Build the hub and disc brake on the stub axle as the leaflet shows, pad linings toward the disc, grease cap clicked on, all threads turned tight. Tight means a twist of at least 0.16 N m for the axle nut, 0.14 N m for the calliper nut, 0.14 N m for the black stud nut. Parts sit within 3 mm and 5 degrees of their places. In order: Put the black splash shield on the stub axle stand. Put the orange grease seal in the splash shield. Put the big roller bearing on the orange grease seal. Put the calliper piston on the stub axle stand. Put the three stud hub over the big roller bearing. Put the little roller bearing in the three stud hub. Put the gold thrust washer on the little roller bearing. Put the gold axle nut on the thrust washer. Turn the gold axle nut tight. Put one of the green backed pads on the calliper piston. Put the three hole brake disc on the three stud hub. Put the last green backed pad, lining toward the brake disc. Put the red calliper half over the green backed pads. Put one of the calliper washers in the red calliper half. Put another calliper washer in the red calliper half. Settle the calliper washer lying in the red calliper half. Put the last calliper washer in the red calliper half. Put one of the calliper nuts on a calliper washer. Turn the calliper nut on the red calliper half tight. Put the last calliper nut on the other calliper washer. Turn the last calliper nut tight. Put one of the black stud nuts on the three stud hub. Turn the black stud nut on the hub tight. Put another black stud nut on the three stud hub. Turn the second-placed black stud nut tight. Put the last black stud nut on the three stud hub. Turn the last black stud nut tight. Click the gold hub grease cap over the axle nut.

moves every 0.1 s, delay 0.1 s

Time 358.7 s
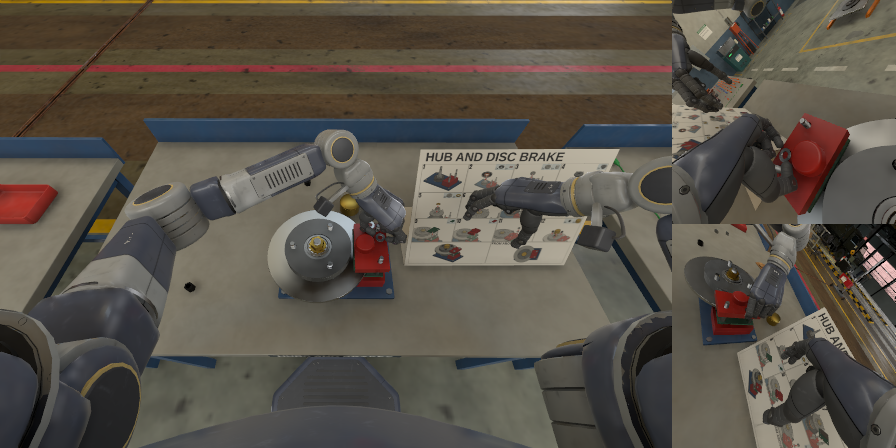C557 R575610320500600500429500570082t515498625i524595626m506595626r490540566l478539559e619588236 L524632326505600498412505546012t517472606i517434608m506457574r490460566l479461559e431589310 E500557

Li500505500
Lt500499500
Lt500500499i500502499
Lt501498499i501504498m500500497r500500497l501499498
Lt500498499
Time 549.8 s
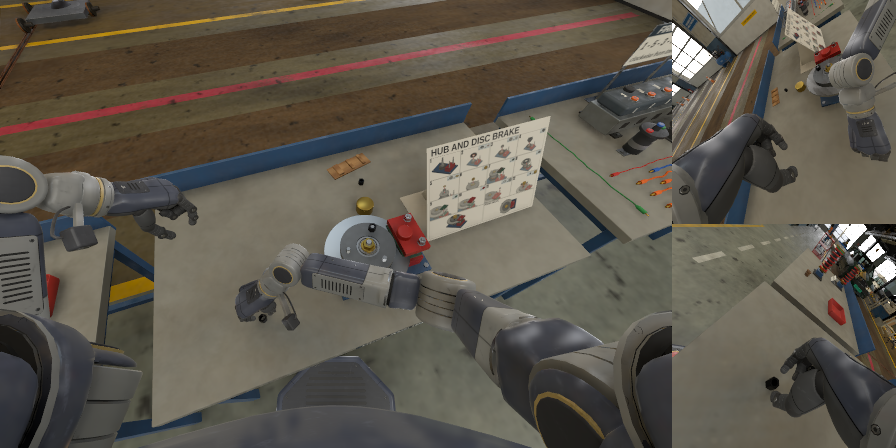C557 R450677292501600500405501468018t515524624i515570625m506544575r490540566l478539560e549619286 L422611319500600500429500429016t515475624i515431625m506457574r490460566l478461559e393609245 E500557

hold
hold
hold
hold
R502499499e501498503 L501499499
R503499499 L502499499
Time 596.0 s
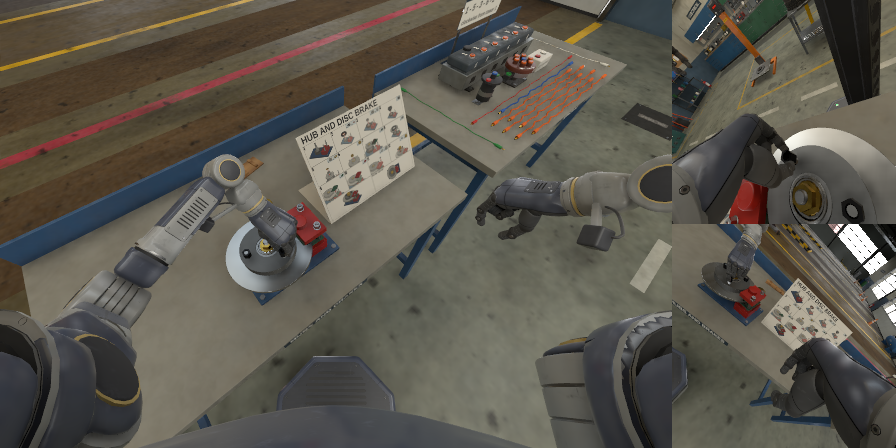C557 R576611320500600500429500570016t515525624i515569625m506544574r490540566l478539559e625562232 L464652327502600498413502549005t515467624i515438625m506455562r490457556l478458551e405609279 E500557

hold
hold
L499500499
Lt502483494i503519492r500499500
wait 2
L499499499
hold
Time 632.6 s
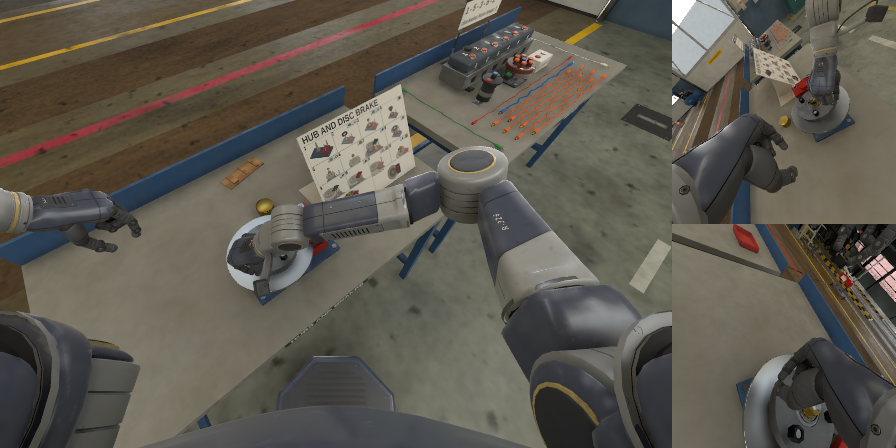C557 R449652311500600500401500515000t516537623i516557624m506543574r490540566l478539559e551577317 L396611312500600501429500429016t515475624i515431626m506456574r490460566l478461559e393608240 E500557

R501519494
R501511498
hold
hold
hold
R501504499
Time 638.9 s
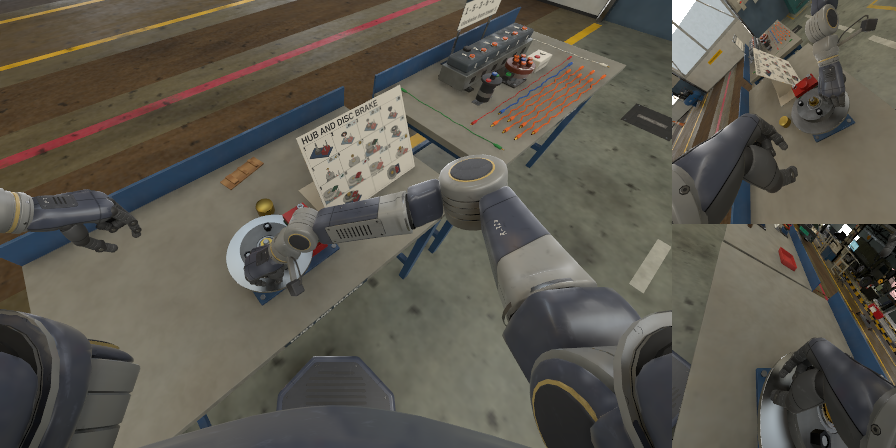C557 R456662310500600500401500486011t515527626i515562626m507543574r490540566l479539559e552580316 L396611312500600501429500429016t515475624i515431626m506456574r490460566l478461559e392608240 E500557

Rt501507498
Rt500503499i500502500
Rt499500500
R503506497500500499500t499498500i499503501
Rt499497501
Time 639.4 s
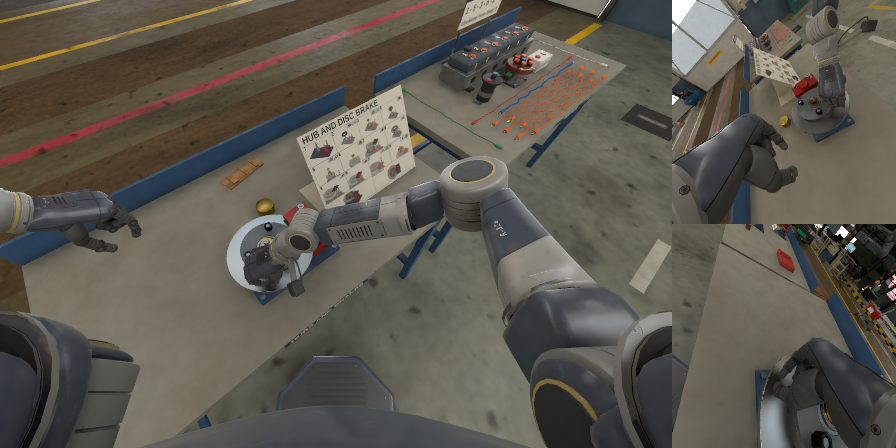C557 R455662309499600500401499486000t516537623i516560624m507544574r490540566l479539559e553581316 L396611312500600501429500429016t515475624i515431626m506456574r490460566l478461559e393608240 E500557

R503505497t499496501i499504501
Rt499496502i499505502
R504506498500499499500t499494502
R507506499500496499500i499506502
R509506499500494499500t499492502i499507502
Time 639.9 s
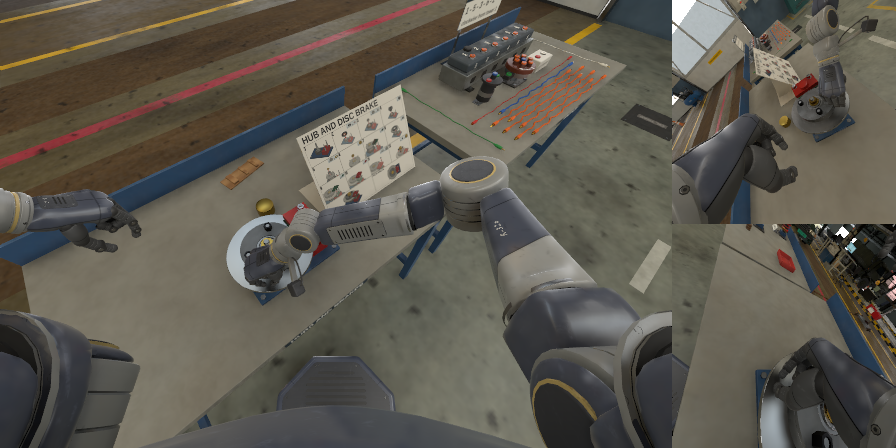C557 R456662309499600500401499485001t515536623i516560625m507543574r490540566l479539559e553581316 L396611312500600501429500429016t515475624i515431626m506456574r490460566l478461559e393608240 E500557

R510506499500494499500
R508507499500495499500t499493501
hold
hold
Ri500502500
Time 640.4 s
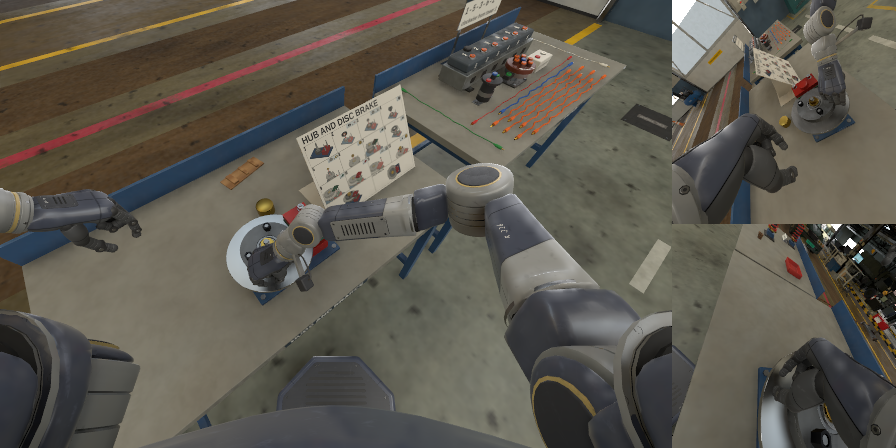C557 R458662310498600499402498478007t515532624i515564626m507544574r490540566l479539559e556583315 L396611312500600501429500429016t515475624i515431626m506456574r490460566l478461559e393608240 E500557

Rt500495501
hold
hold
Ri499502501
R503503498
R504496498
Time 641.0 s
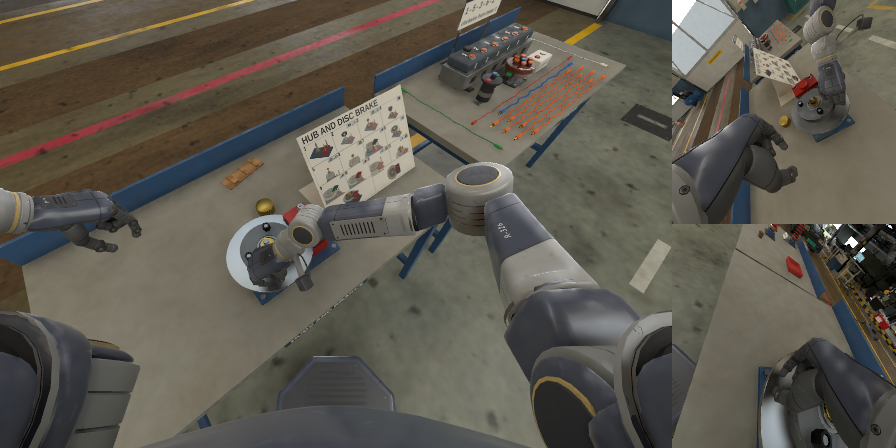C557 R458662310499600500402499478008t514530624i515563626m507544574r490540566l479539559e555583315 L396611312500600501429500429016t515475624i515431626m506456574r490460566l478461559e393608240 E500557

R503484498i500502500
R501470499t500502500i500499500e502478507
R501466499t500504499i500498499e502476507 L502499498500500500500
R501472498 L501499498
R501482498
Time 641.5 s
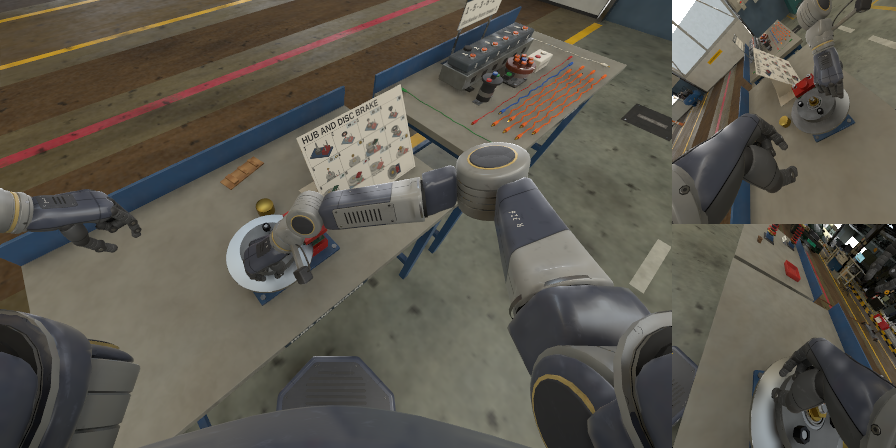C557 R459650309499600500402499478008t515530625i515563626m507543574r490540566l479539559e557575317 L396611312500600500429500429016t515475624i515431626m506456574r490460566l478461559e393608240 E500557

hold
hold
hold
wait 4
Lt500501500i500498500m500500501
Lt500509502i501489502m499499512
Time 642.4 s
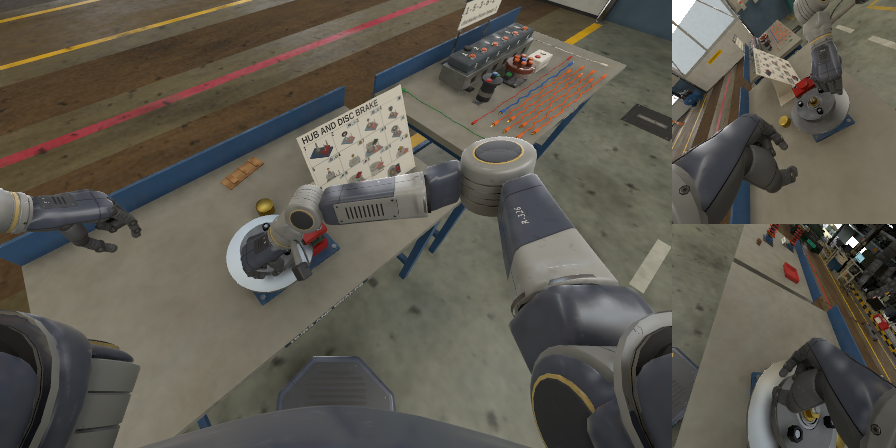C557 R458648309499600499402499478007t515531624i515563625m507543574r490540566l479539559e558573317 L396611312500600500429500429016t515475624i515431626m506456574r490460566l478461559e393608240 E500557

Lt499522502i501477501m498490532
Lt500531499i504471499m498462546
Lt500527497i508475497m500441536
Li507486497m502455517
Lt500507498m502473502
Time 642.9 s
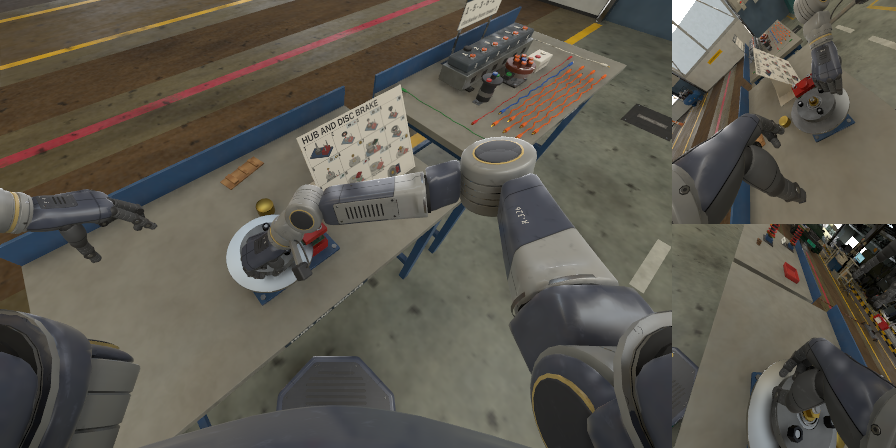C557 R459648309500600499402499478007t515531624i515563625m507544574r490540566l479539559e558573317 L396611312500600500429500429089t515508624i521397625m505410625r490460566l478461559e393608240 E500557

Lm501490499
Lm500494500
hold
hold
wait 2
R511497500500501500500 L505505505500499500500t500496501i500503501m500502500
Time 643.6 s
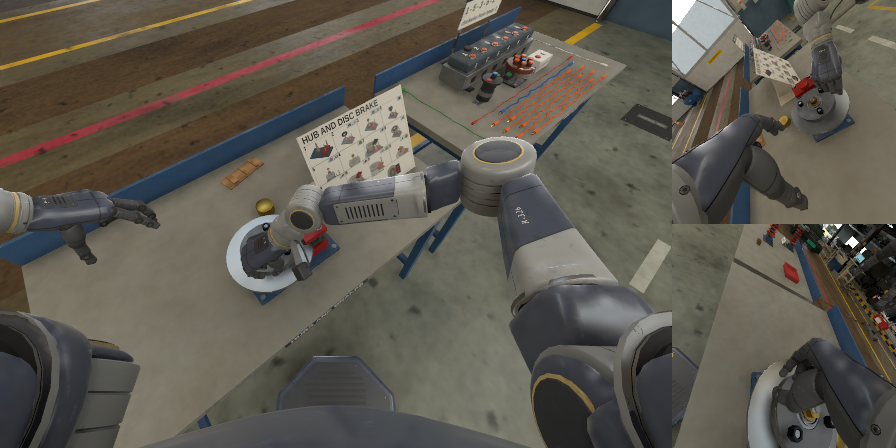C557 R459648309499600499402499478007t515531624i515563625m507543574r490540566l479539559e558573317 L396611312500600500429500429096t515512623i524394624m506393626r490460566l478461559e393608240 E500557

R523493501500503500500 L510512513500498500500t500485501i500514501m500510499
R538488502501507500500e536484497 L517521524500495500500t500488502i500515501m500512500
R550485503500510500500e546478493 L522528533500493500500t500494500m500512500
R560482504500512500500e556477485 L525533539500491501500t500496500m500505500
R564480504500514500500e562477476 L526537542501489501500t500499500m501500500
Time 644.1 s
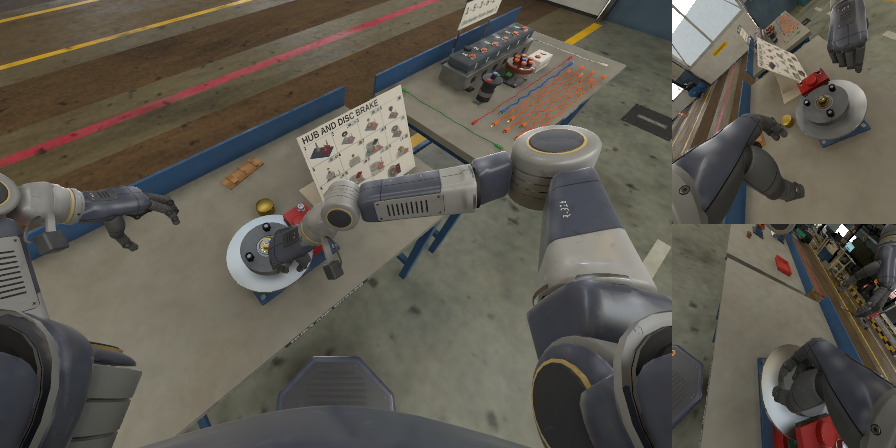C557 R477642311499600500401499489007t515531624i515563625m507544574r490540566l479539559e573567316 L403622324501600500435500424076t515500624i524410625m506407625r490460566l478461559e397612244 E500557

R565480503500516499500e561474469 L527539543501488500500t500489501i500505501m500505500r500500499l500500499
R565481503499518499500e558475461 L528539544501488500500t500499500i501500500m500503500r500499500l501500500
R564480504499518500500e556476452 L527539545501487500500t500491500i500504500m500505500r500500499l501500500
R565480504500519500500e550478444 L527539545501486501500t500504499i500497499m500499500r500500501l500500501
R565481504500519499500e543479439 L527539544501487501500m500499500
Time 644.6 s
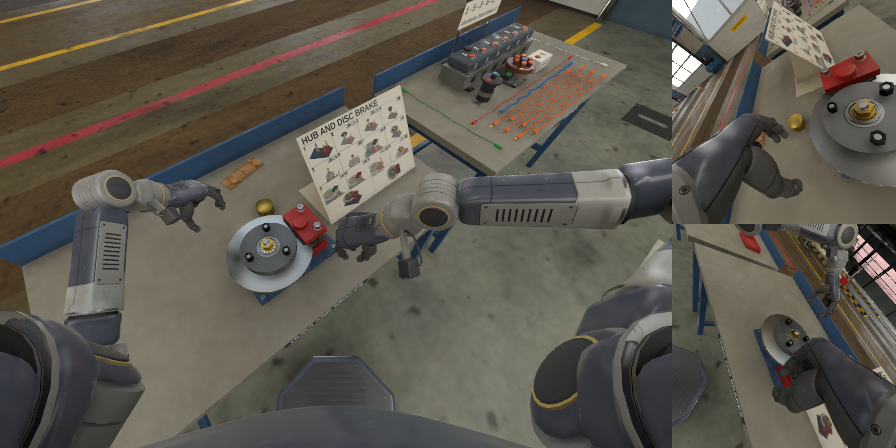C557 R511631314499600500402499521007t515531624i515563625m507543574r490540566l479539559e606554297 L417643348501600499454500411065t515492625i524413626m506411625r490460565l479461559e405618253 E500557

R565480505499519499500e535481435 L527538544501487500500i500497500
R565480505499518499500e529484431 L527539545501487500500t500502500
R565480504500518499500e520491430 L526539544501488500500
R564480505500517500500e512496434 L524535541501490501500
R564481505500515500500e505499441 L521531537502492501500
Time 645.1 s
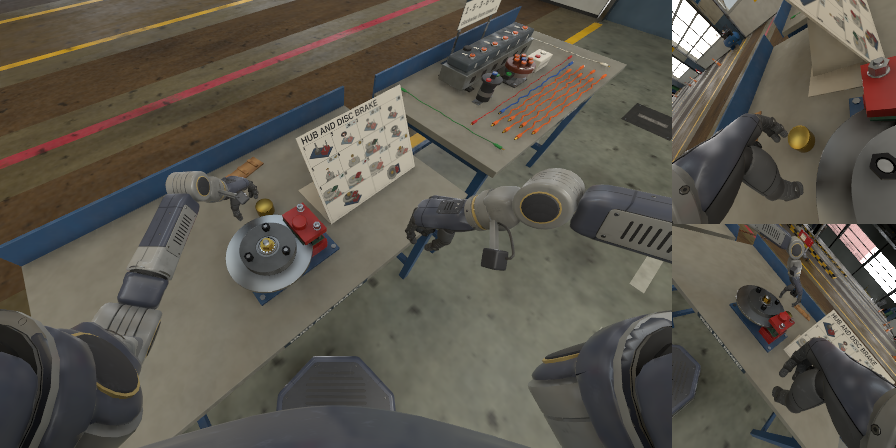C557 R546620317500600500416500554007t515531624i515563625m507543574r490540566l479539559e624544260 L431665373500600499475499403072t515497624i524410625m506410625r490460566l478461560e410617270 E500557

R560481504500513500500e501499449 L516523528502494500500
R554483503500511499500 L510515518501496500500
R540487502500508499500 L504507509501498500500
R526492501499505500500
R512496500 L499499500
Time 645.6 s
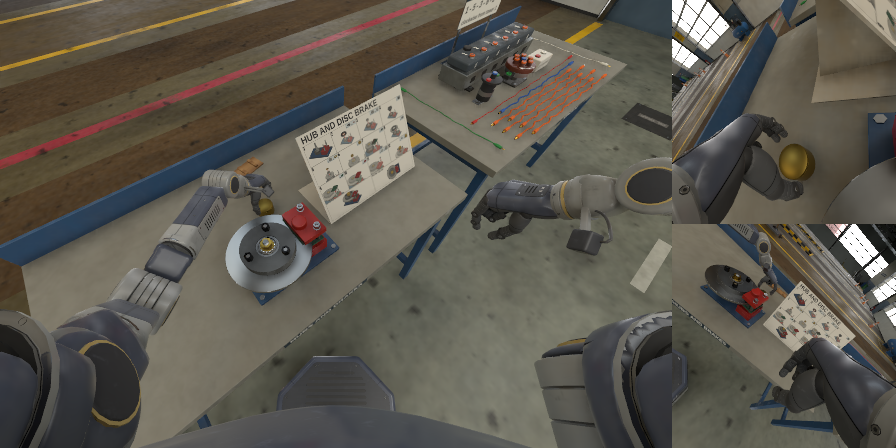C557 R574612319499600500428499570007t515531624i515563625m507543574r490540566l479539559e625545234 L437674384500600500482500402072t515497624i524410625m506410625r490460566l478461560e416614282 E500557

R503498500
hold
hold
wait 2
R498499499 L499499499
L498500499
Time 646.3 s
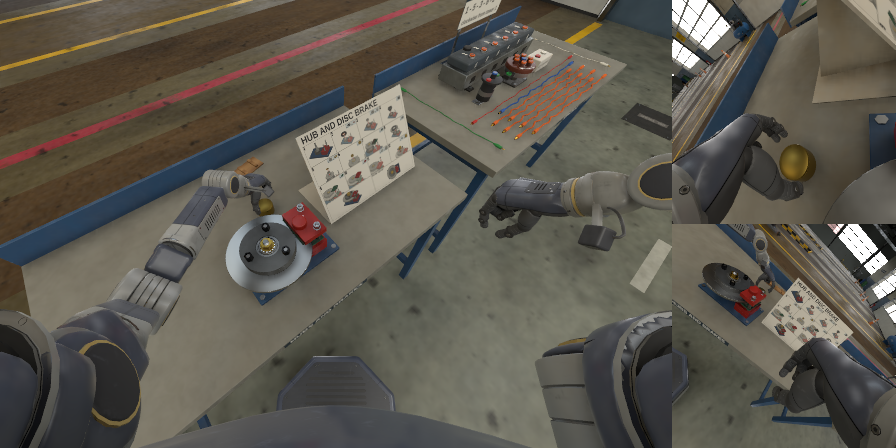C557 R576611320499600499429500570007t515531624i515563625m507543574r490540566l479539559e625546233 L437674384500600500482500402072t515497624i524410625m506410625r490460566l478461560e416614282 E500557

R498499499
L499499499
hold
hold
L499507499
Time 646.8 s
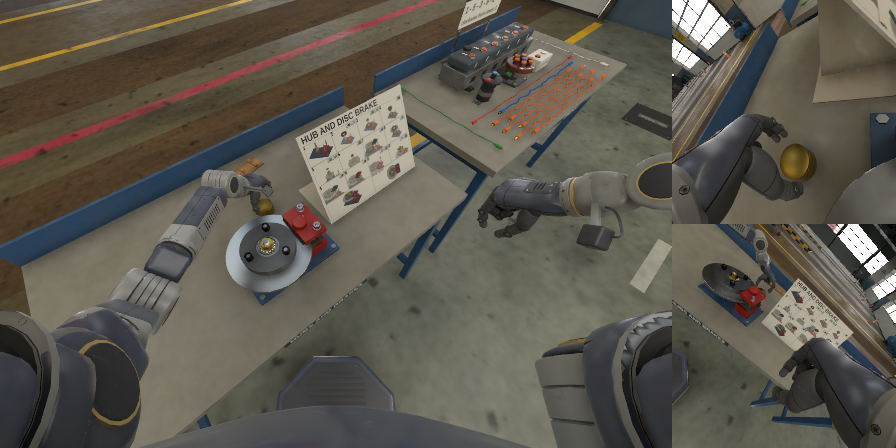C557 R576611320499600499429500570007t515531624i515563625m507544574r490540566l479539559e625545233 L437674384500600500482500402072t515497624i524410625m506410625r490460566l478461560e416614282 E500557

L499515499
L499518499
L499516499
L500510499
hold
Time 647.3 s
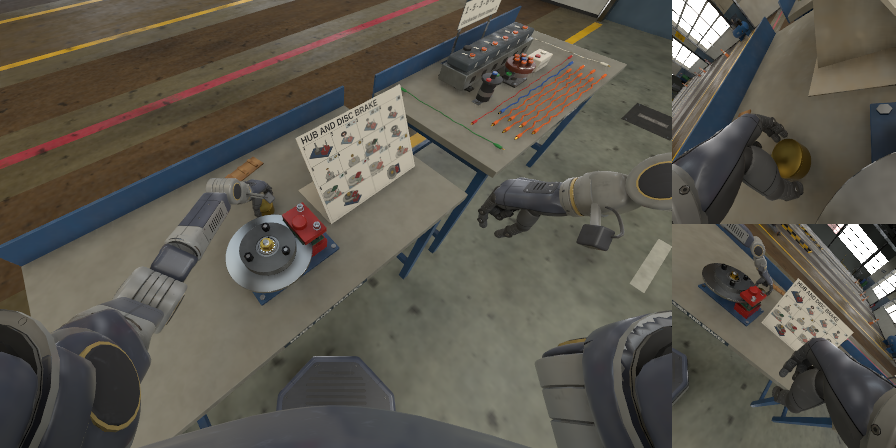C557 R576611320499600499429500570007t515531624i515563625m507544574r490540566l479539559e625545233 L437681384500600500482500402072t515497624i524410625m506410625r490460566l478461560e418614283 E500557

hold
hold
Lt500494500i500505500m500505500
hold
Li500505500m500505500
Lt500495500i500505500m500505500
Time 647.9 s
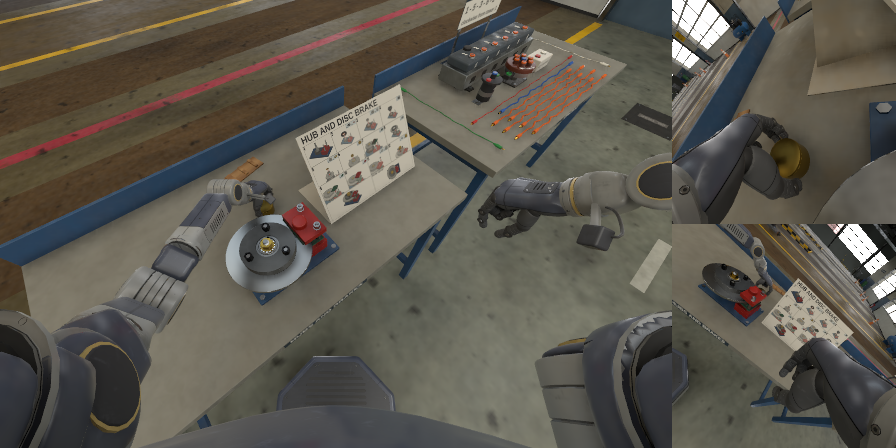C557 R576611320499600499429500570007t515531624i515563625m507543574r490540566l479539559e625545233 L437682384500600500482500402063t515492624i524414625m506414625r490460566l478461560e418614283 E500557

Lt500495500i500505500m500505500
Li500505500m500505500
Lt500501500i500501500m500501500
Lt501487499i499506500m500506499r500500498l501500499
Lt502472495i499512498m500512497r500500497l501500497
Lt503463491i498517497m500517495r500500497
Lr500500497l501500497
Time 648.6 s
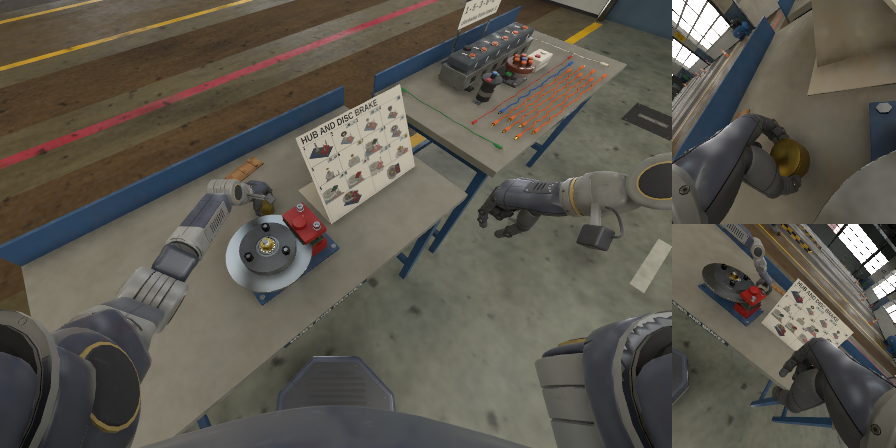C557 R576611320499600499429500570007t515531624i515563625m507543574r490540566l479539559e625546233 L437682384500600500482500402053t515487624i524419626m506419625r490460565l479461559e418614283 E500557

Lt502464491i498520497m500519495r500500497
Lr500500497l500500498
Lr500500497l500500498
hold
L499494499500501500500t503463490i498519497r500499497l500499498
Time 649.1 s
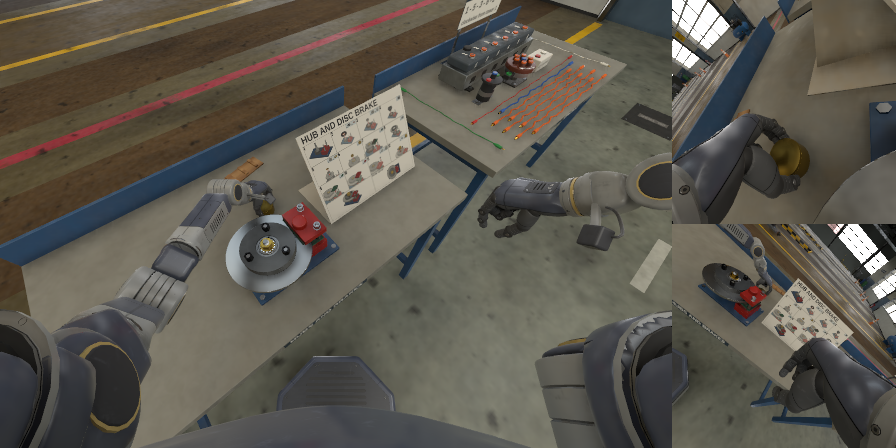C557 R576611320499600499429500570007t515531624i515563625m507543574r490540566l479539559e625545233 L437682384500600500482500402052t515487624i524420625m506420625r490460560l479461554e418614283 E500557

L499485498500503500500
L499472499500506500500
L500459499500511500500r500499498l500499498e486491502
L500450497500515500500e482487503
L501447492500518500500e482486503
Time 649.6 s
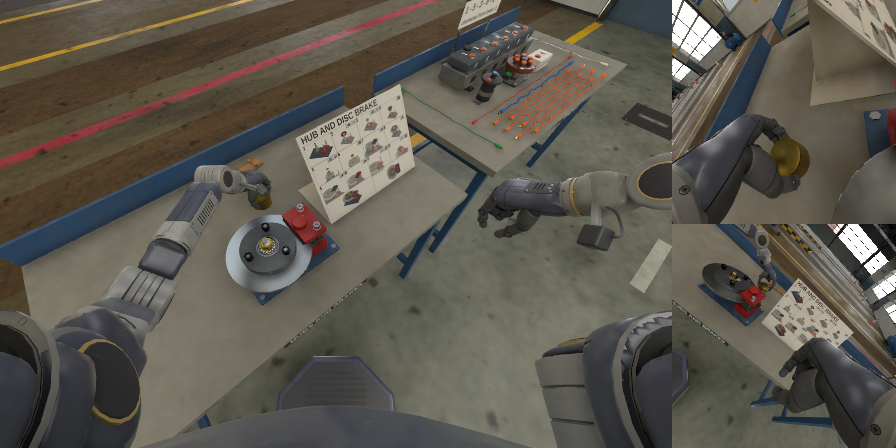C557 R576611320499600499429500570007t515531624i515563625m507544574r490540566l479539559e625545233 L437668384500600500470500404052t515487624i524420625m506420625r490459557l478459552e414612283 E500557

L504449483500522500500t504463490r499498499
L508452472500526499500
L512461460499529499500
L515471448499529500500
L517481439499527500500e490509474
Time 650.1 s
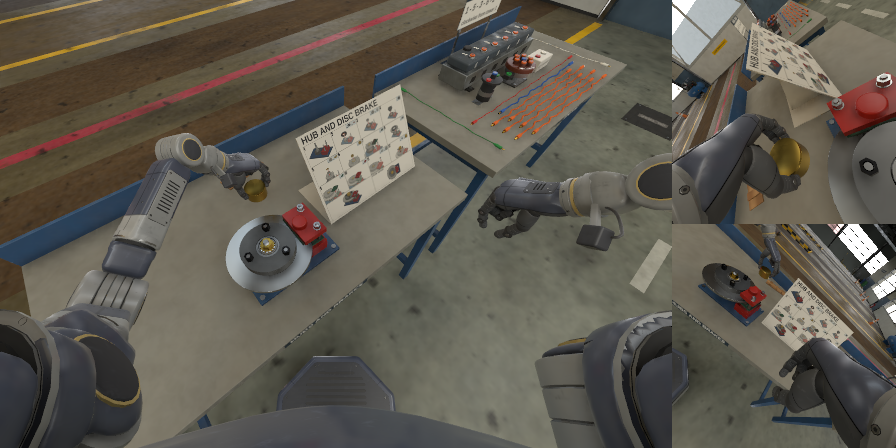C557 R576611320499600499429500570007t515531624i515563625m507543574r490540566l479539559e625546233 L441644370500600501431500427052t515487624i524420625m506420625r490457556l478459551e406608280 E500557

L518488436499523499500e494512470
L518495438499520499500e500515469
L517501443499518500500e505516470
R500500499 L513507456499514500500e507514476
L508514474499508500500e508510483
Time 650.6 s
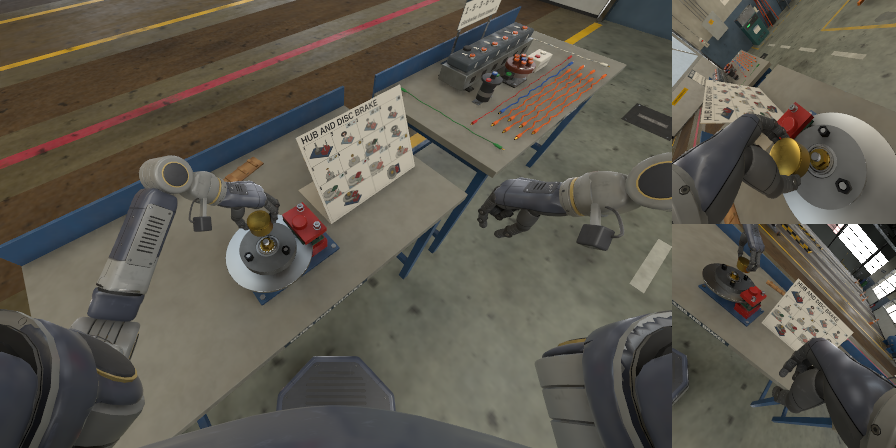C557 R576611320499600499429500570007t515531624i515563625m507543574r490540566l479539559e625546233 L450640339500600501409500459052t515486624i524420625m506420625r490457556l478459551e404616264 E500557

L504514488
hold
hold
L500500499
hold
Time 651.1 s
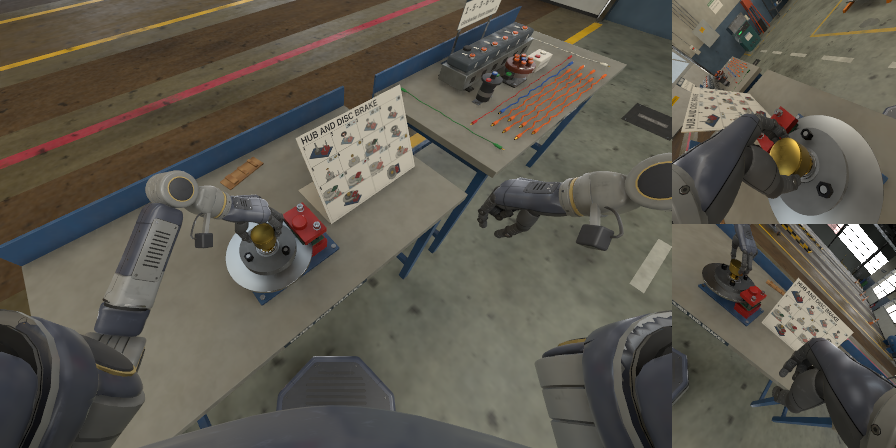C557 R576611320499600499429500570007t515531624i515563625m507544574r490540566l479539559e625546233 L452644334500600500407500463052t515486624i524420625m506420625r490457556l478459551e407619258 E500557

L499500498499500499500
hold
L498502499499500499500
L499506499
L500511499
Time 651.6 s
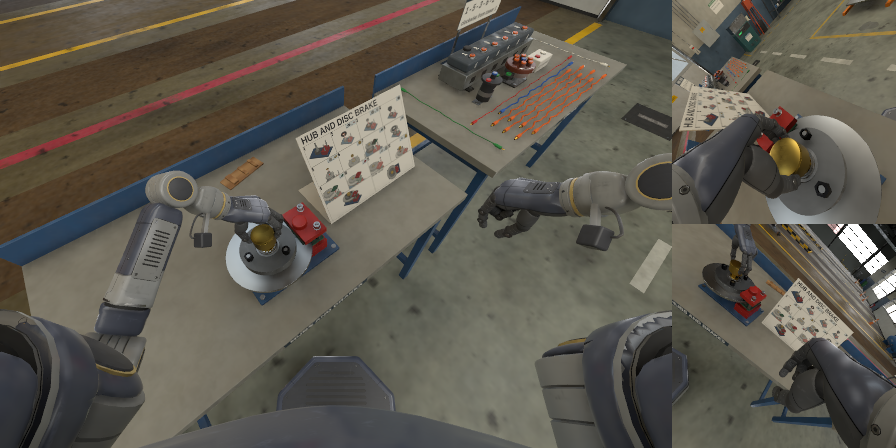C557 R576611320499600499429500570007t515531624i515563625m507544574r490540566l479539559e625546233 L452645334501600499407500463052t515487624i524420625m506420625r490457556l478459551e407619259 E500557

L500515499
L500516499
L499516499
L499512499
hold
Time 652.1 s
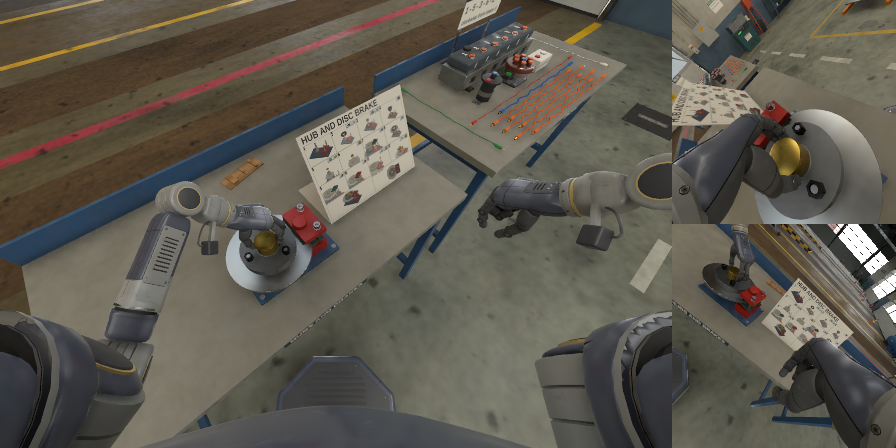C557 R576611320499600499429500570007t515531624i515563625m507543574r490540566l479539559e625546233 L452653334501600499407501463051t515487624i524420625m506420625r490457556l478459551e410621256 E500557

L499505499
hold
hold
L499506499
L499508499
L499509499
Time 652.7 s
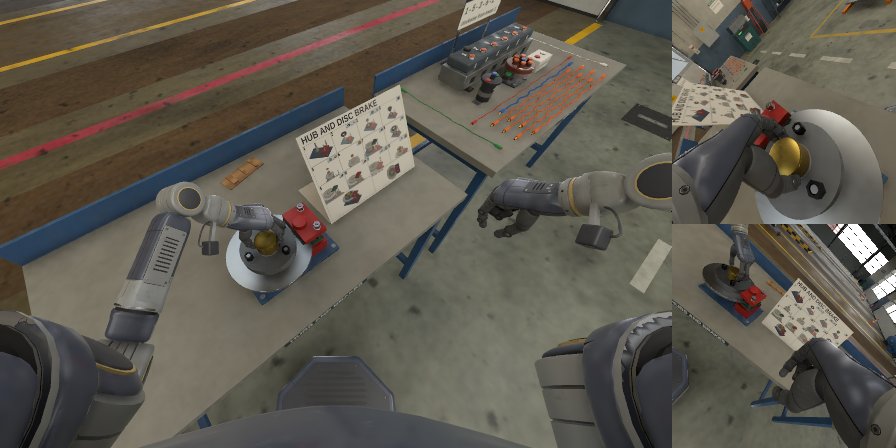C557 R576611320499600499429500570007t515531624i515563625m507544574r490540566l479539559e625546234 L452653335501600499407501463051t515487624i524420625m506420625r490457556l478459551e410621257 E500557

L499510499
hold
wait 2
L499504499t501481497i499509499m500509498
L499499499t500499500i500500501m500501500
L499499499t500501500i500499500m500499500
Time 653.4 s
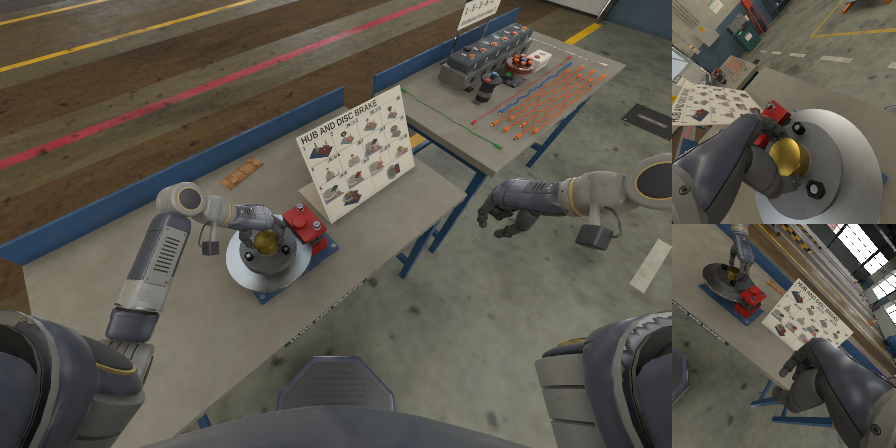C557 R576611320499600499429500570007t515531624i515563625m507543574r490540566l479539559e625546234 L452653335501600499407501463052t515487624i524420625m506420625r490457556l478459551e410621257 E500557

L499497499t500502500i500498500m500498500
L499490498t500503500i500497500m500496500
L499483498t500508500i500492500m500492500r500501502l500501502
L500478498t500507500i499492500m500492501r501503503l501503503e490492508
L500478499t500503500i499497499m500497500r500501505l501502505
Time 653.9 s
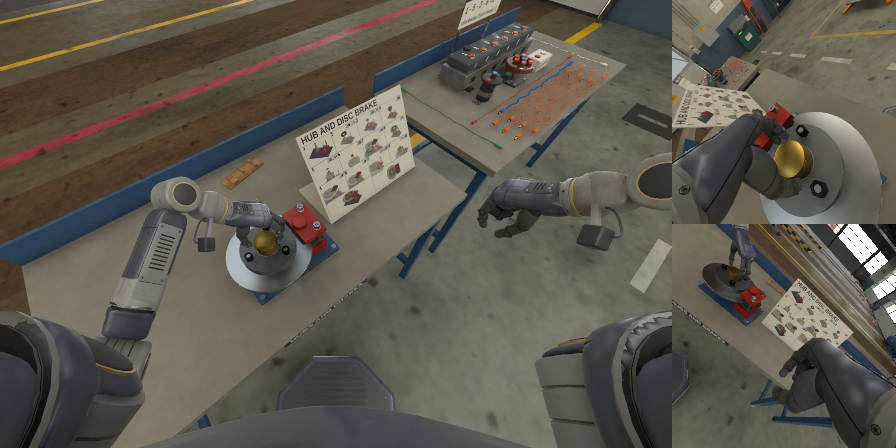C557 R576611320499600499429500570007t515531624i515563625m507544574r490540566l479539559e625546233 L452648334501600499407500463066t515494624i525413626m506413625r490458557l478459552e409620257 E500557

L500486499r500501503
L500495499t500499500i500501500r499499505l500500502
Lt500499500l500500502
L499500499
Lr500500502l501500502
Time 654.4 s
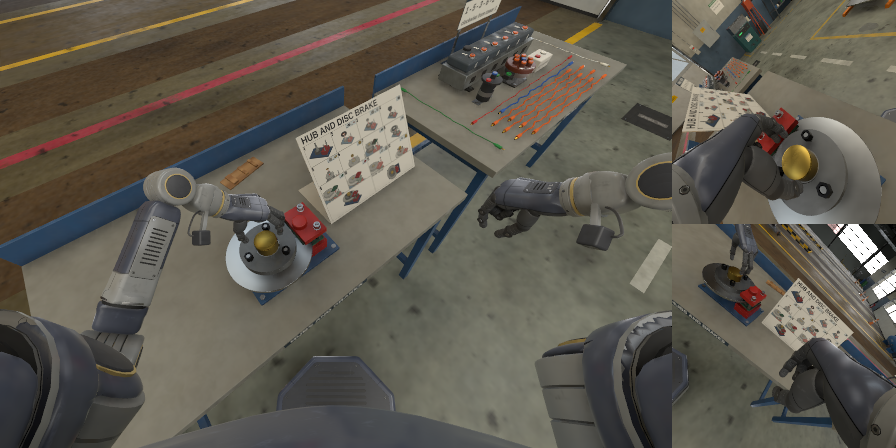C557 R576611320499600499429500570007t515531624i515563625m507543574r490540566l479539559e625546233 L452643334501600499407500463069t515495624i524411626m506411625r489458564l478461557e406618259 E500557

hold
Ll500500502
L499500499r500501501
hold
L499500499
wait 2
L493493496500499500500
L486485493500496500500
L476475488501492500500
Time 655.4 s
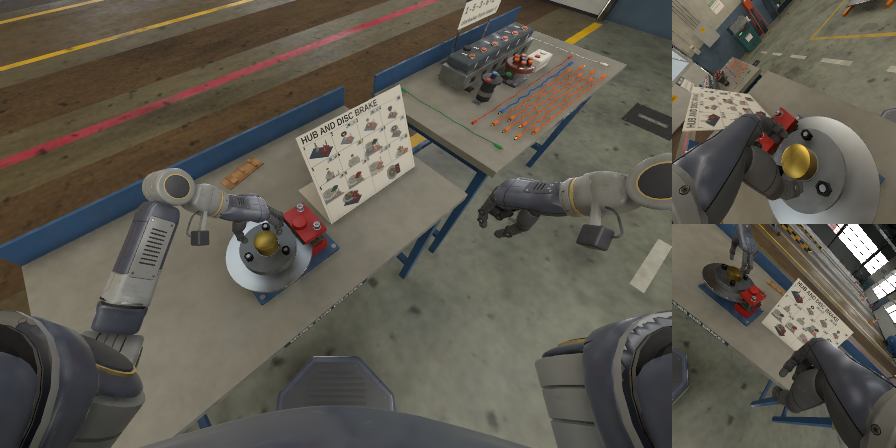C557 R576611320499600499429500570007t515531624i515563625m507543574r490540566l479539559e625546233 L451642334501600499407500462069t515495624i524411626m506411625r490459566l478461560e406618259 E500557

L467467483500488501500
L461461480500484501500
L459458479500482500500
L460459480500484500500e484489487
L464463482500487500500e482487490
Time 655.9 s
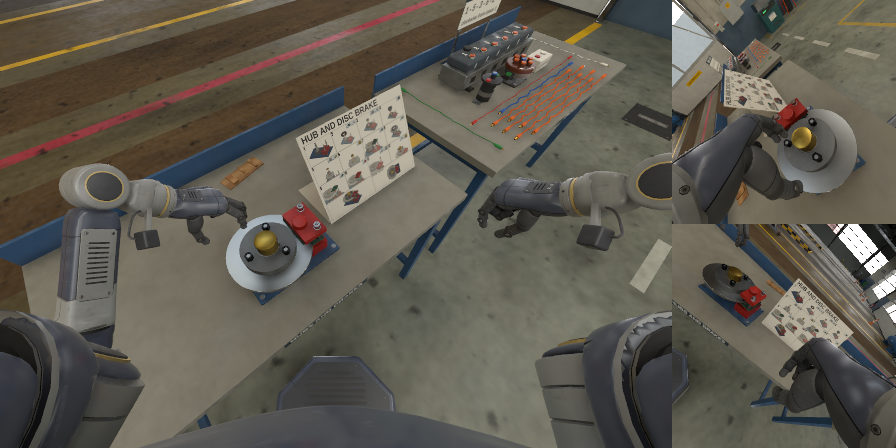C557 R576611320499600499429500570007t515531624i515563625m507543574r490540566l479539559e625546233 L433624326501600500419501441069t515495624i524411626m506411625r490459566l478461560e402617251 E500557

L473472487500491501500e485488494
L482482491500494501500e486488494
L491491495e490492495
hold
hold
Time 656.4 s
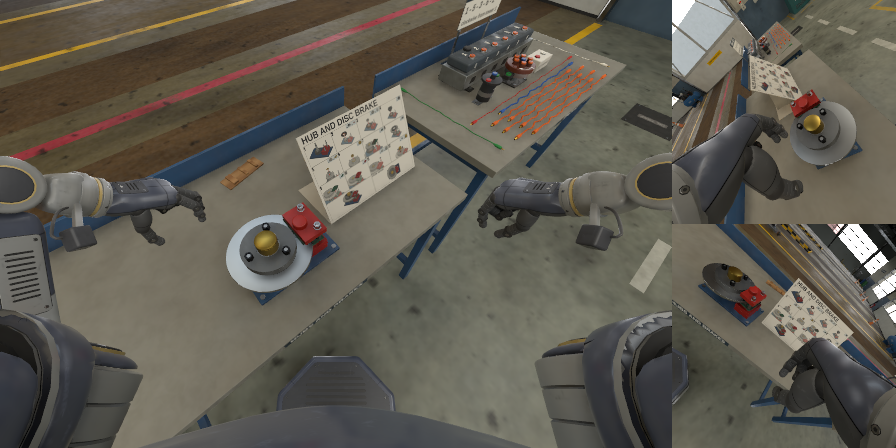C557 R576611320499600499429500570007t515531624i515563625m507544574r490540566l479539559e625546233 L421611319500600501430500429069t515495624i524411626m506411625r490459566l478461560e395611247 E500557

L500500499
Rt500495500i500505500
Rt500487500i500513500
Rt501479500i500521500
Rt501481500i500519500
Rt500488500
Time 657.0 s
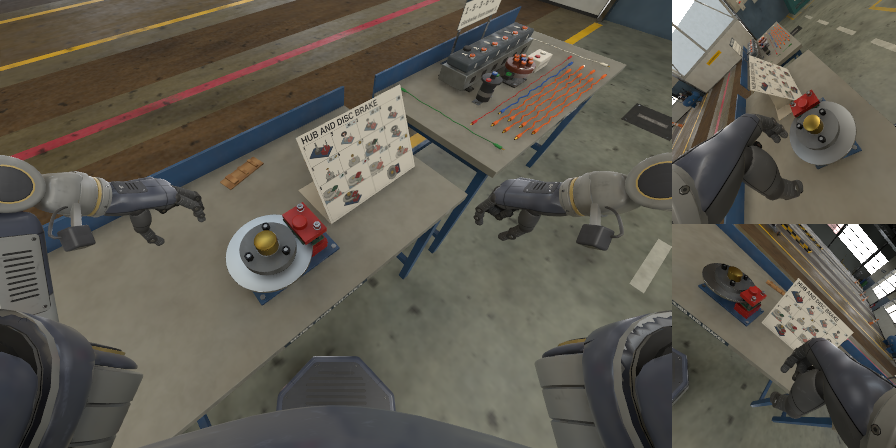C557 R576611320499600499429500570025t515519624i515575626m507543574r490540566l479539559e625546233 L421611319500600500429500429069t515495624i524411626m506411625r490459566l478461560e395611247 E500557

hold
hold
hold
hold
hold
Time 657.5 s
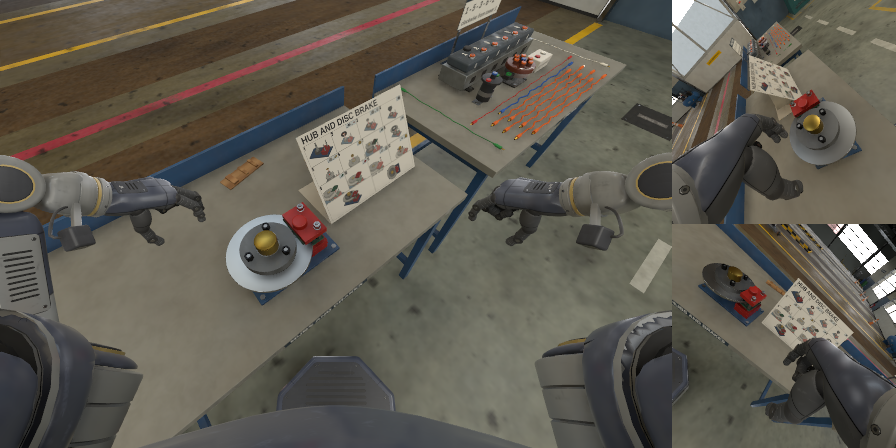C557 R576611320499600499429500570043t515507624i515587625m507543574r490540566l479539559e625546233 L421611319500600500429500429069t515495624i524411626m506411625r490459566l478461560e395611247 E500557

hold
hold
hold
hold
